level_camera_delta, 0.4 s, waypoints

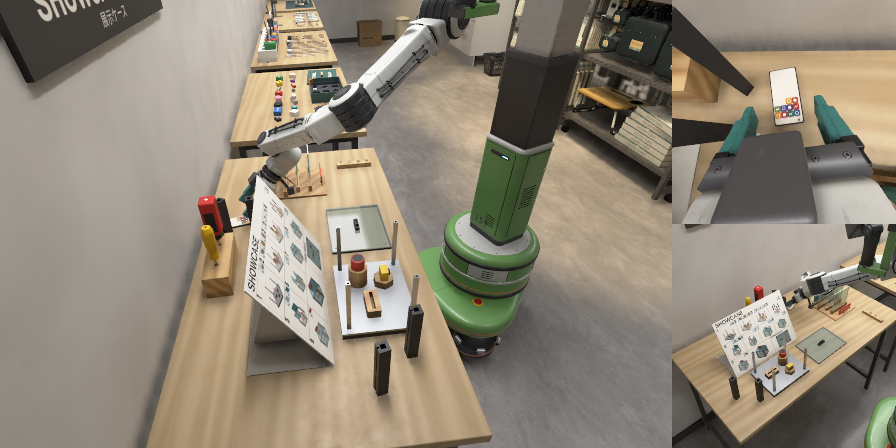R -326 707 1055, -67 71 -23, -32 0 95, 82. Base. Camera 768, -2 60 80, 100 4 0

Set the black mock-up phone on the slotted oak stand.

R502540502500500500500 B500500500
